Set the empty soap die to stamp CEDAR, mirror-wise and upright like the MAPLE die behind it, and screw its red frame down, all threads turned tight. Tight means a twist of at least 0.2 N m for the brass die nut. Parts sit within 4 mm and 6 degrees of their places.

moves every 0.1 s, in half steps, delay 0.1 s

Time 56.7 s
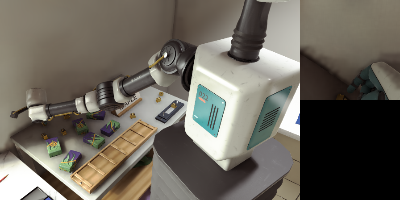C535 R380689470517597516431500572020t515522624i515572625m507544574r490540566l479539559e469626434

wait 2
R504496498
Ri500501500
Rt500511500i500490500
hold
Rt500510500i500489500
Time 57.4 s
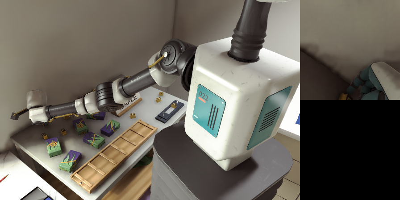C535 R380690470517597516431500572013t515528624i515567625m507544574r490540566l479539559e468626433

Rt500502499i500499499
Rt501507497i501493497m500500498r500501498l500501499
Rt501514495i502487495m500500497r500500497l501500497
R503478500500496500500t501515495i502486495m500500497r500500497l501500497
R504454498498488496500i502486496m500500497r500500497l501500497
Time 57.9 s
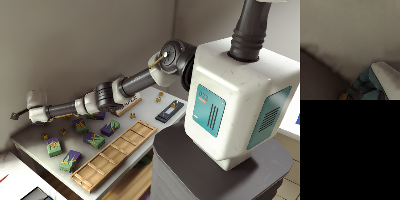C535 R380690470517597515431500572006t515532624i515563624m507544572r490540564l479539557e468626433

R508446496495468491500m500500497r500500497
R513462490492446484500m500500497r500500497l500500498
R516480487493432479500m500500497r500500497l500500498
R516488482492426478500
R518490481492424478500m500500497r500501498l500501498
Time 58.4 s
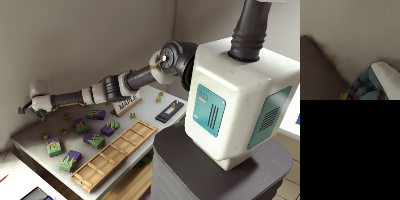C535 R382683469521596519410511543006t515532624i515563625m507544567r491540559l479539554e474625445

R520490478492424478500
R524490476491424480500m500500497r499501498
R528490474491422480500
R533490475491424483500m499501498r499501499l500501499
R534490473490422484500
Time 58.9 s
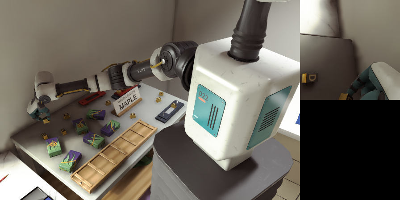C535 R387681464524593527406529482006t515532624i515563625m507544563r490541557l479540552e478618456

R538488474490424484500
R542488472488424486500r500502499l500501499
R545488472488422486500
R548490472487422487500
R550490473486424489500
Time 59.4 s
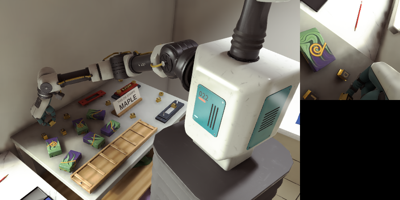C535 R396680458516594532440534428007t515532623i515563625m506545562r490543556l478542551e479609464

R551490474485424490500
R553490478482422491500
R553490478481422492500
R555490479481424495500
R556490481480424497500
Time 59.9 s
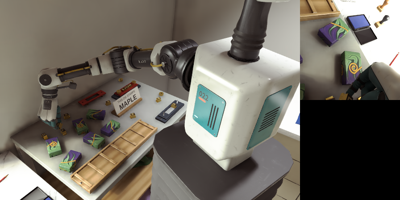C535 R406679452504597525497525403007t515532623i515563625m506545562r490543556l478542551e479604467

R556490484478424498500
R555490485478424498500
R553490488478424498500
R553492488477424500500
R551492490477424500500
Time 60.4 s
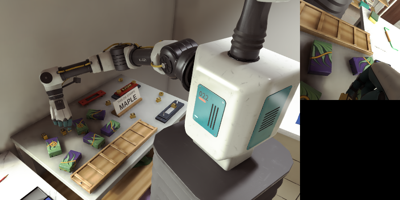C535 R418677448494600507555509417007t515532623i515563625m506545562r490543556l478542551e479602468

R550494491479424501500
R545494495479424504500
R541494497479424504500
R533492500482430504500
R524492501485438503500
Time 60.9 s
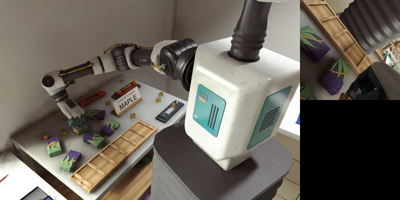C535 R429677446495599485593500464007t515532623i515563625m506545562r490543556l478542551e480602469

R514494501489456504500
hold
R504496498
hold
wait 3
R503494500
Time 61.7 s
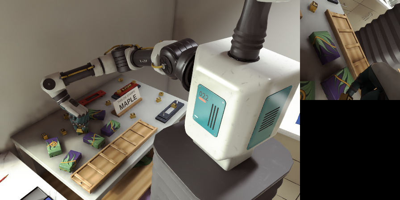C535 R431676446498597478599500489007t515532623i515563625m506545562r490543556l478542551e481603469

R504494501
hold
hold
hold
Ri503485495 B499500499
B495502491
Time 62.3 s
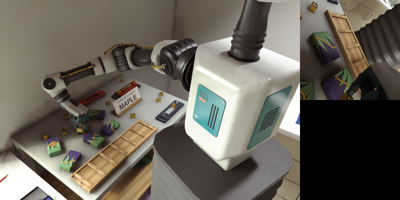C535 R431676446497597478599500488007t515532623i515563625m506545562r490543556l478542551e481602469

B486504478
B476507462
B467510448
B460514436
R511492499 B455515429
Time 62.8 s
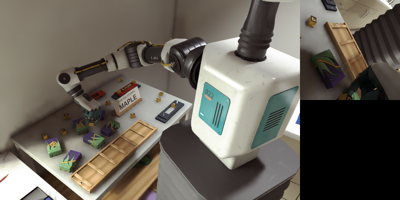C535 R446677459496598478598499479007t515532623i516563625m506545562r490543556l478542551e499601478

B453516425
B453517423
B454517425
B457515431
Rt502514496 B463512440
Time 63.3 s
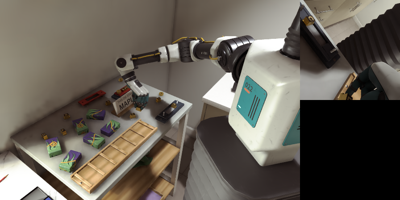C535 R500676489490597480589500454007t515532623i516563625m506545562r490543556l478542551e554602493

B470510450
B478507464
B488504481
hold
hold
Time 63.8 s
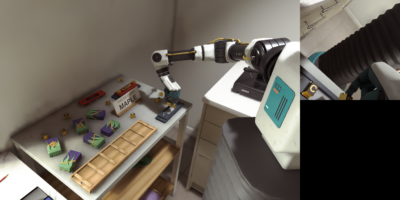C535 R534676499486597482581500441007t515532624i516563625m506545562r490543556l478542551e587603494

hold
hold
hold
hold
hold
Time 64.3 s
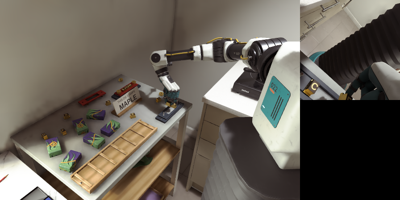C535 R532676499487597482581500441007t515532624i516563625m506545562r490543556l478542551e587602495

hold
hold
R513498516t503514496
R525500533500498500500
R530512539
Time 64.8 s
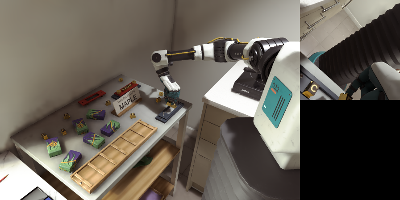C535 R533676500487597482581500441007t516532624i516563625m506545562r490543556l478542551e587602495

R524522527
R516520512
R506508502
hold
hold
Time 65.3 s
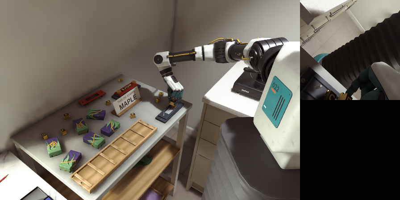C535 R538680506487597481581500442007t517532624i516563625m506545562r490543556l478542551e588603494

hold
R500498497499498502500
R500500497496498502500
R500504497495496503500
R500508497496498502500
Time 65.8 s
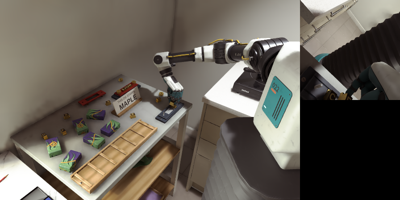C535 R538681506487597480582500442007t517532624i516563625m506545562r490543556l478542551e588604494

R501508498
R501508498
R501506498
R501508498
R501508498
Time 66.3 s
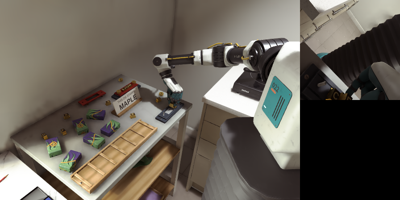C535 R538683506486597478582499443007t517532624i516563625m506545562r490543556l478542551e587608492

R502508497
R504506498
R504506501
R503506500
R501506498
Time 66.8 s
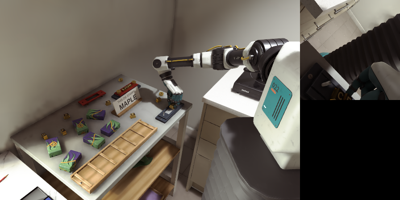C535 R538686506486597478582499443007t517532624i516563625m506545562r490543556l478542551e586611491

R501504498
hold
hold
R501496498
hold
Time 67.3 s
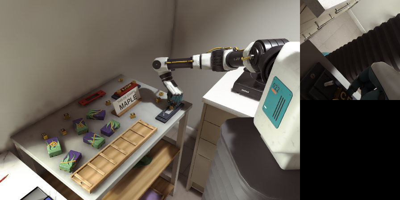C535 R538687507486597478582499443007t516532624i516563625m506545562r490543556l478542551e585612490

hold
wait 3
R502496497t501509498i501490497
Rt500502499i500498499
Rt500499500i500502500
Rt500497500i500504500
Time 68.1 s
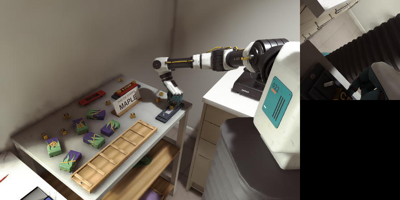C535 R538687507486597479582499443008t516531624i516564625m506545562r490543556l478542551e586612490

Rt500493500i500505500m500500501r500499501l500500501
Rt500492500i500506500m500499505r500498504l500498504
Rt500492500i500503500m500499506r500499503l501497504
Ri499501500m500500506r500499506l501499503
R500488497500502500500t499499500m500500506
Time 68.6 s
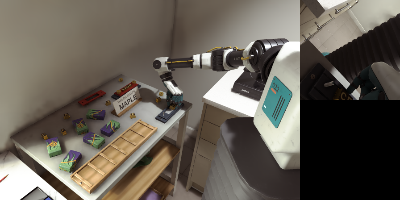C535 R538687507486597479582499443020t516522624i516570625m506544568r490542559l478539554e586612490

R497464495501508498500m500500505l500500502
R490446490504522498500m500499503r500500502
R478452483507542495500t500501500m500500502r500500502l500500502
R464472474511562493500r500500502
R450488470512572492500l501500502
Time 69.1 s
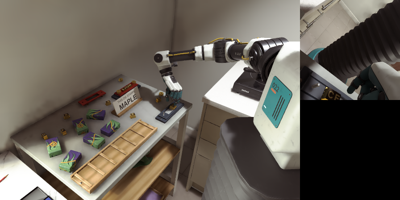C535 R535680505485598484570500429020t515522624i515571625m506543573r490541564l478540557e588603495

R441492468512576492500r500499501
R434492468510576490500r500499501
R429490467507576491500l500500501
R426490464507576491500
R423490465507576491500
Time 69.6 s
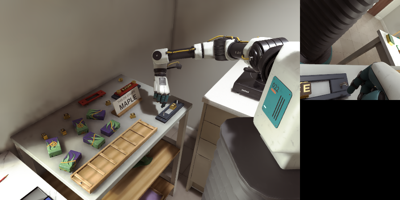C535 R520679499489599502517504401019t515523624i515571625m506543574r490540566l479540559e587600495

R423492465506576492500
R423494465505576494500
R425494466504576495500
R426494464502576497500
R426494464500576500500
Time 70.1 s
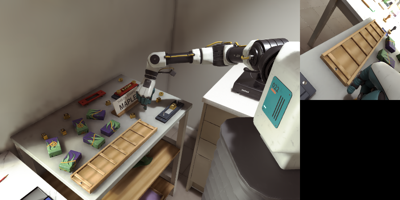C535 R503677491500600510456508411019t515523624i515571625m506543574r490540566l478540559e586606493

R428496466499576502500
R431496468498576503500
R435496469498576503500
R441494468498578506500
R448496472498578506500
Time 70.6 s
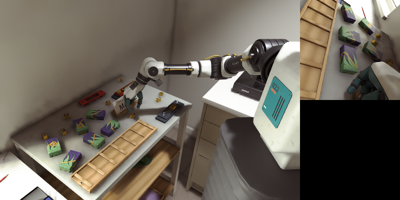C535 R486677484504600506412507453019t515523624i515571625m506543574r490540566l478540559e584619485

R457496474499576507500
R467498477502574507500
R479496481505566507500
R490498487503552505500
R496496492503530502500
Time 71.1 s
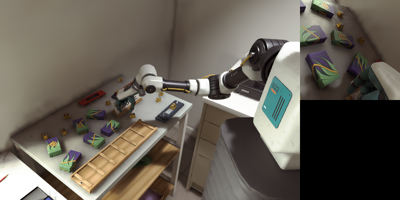C535 R478676479501600504400501509019t515523624i515571625m506543574r490540566l478540559e581635470

R500498497502512501500
hold
hold
hold
hold
B501499502
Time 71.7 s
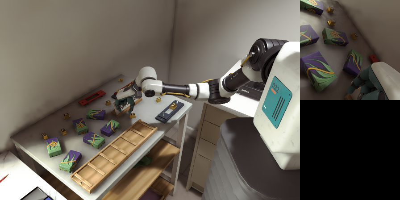C535 R477676479501600505402500518019t515523624i515571625m506543574r490540566l478540559e580638466

B506493512
B514483529
B522473546
B529466560
B534461568
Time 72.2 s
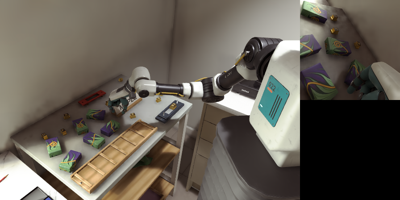C535 R466676474500600505401499511019t515523624i515571625m506543574r490540566l478540559e568638470

B536460571
B533462567
B528468558
B521476544
B513486526
